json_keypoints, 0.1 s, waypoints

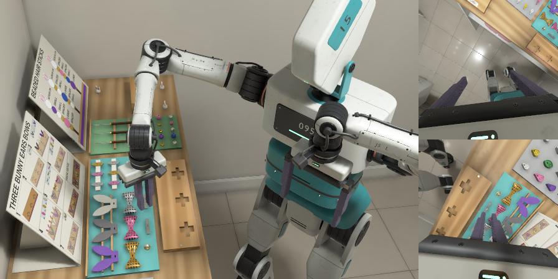R 456 -321 126, -1 0 -100, 96 -28 0, 18. L 347 136 358, 0 0 -100, 0 -100 0, 128. Base. Camera 1140 437 1235, -60 -47 -65, -64 77 4
{"right": {"points": [457.0, -320.7, 245.8, 438.3, -315.7, 125.9, 474.6, -326.3, 125.8]}, "left": {"points": [346.9, 136.2, 478.3, 346.9, 62.1, 358.3, 346.9, 210.1, 358.3]}, "base": [0.0, 0.0, 0.000]}

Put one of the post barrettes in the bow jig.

{"right": {"points": [453.7, -322.2, 204.9, 437.7, -312.1, 84.9, 469.3, -333.0, 84.9]}, "left": {"points": [347.0, 136.1, 478.2, 347.0, 62.1, 358.2, 347.0, 210.1, 358.2]}, "base": [0.1, 0.0, 0.000]}
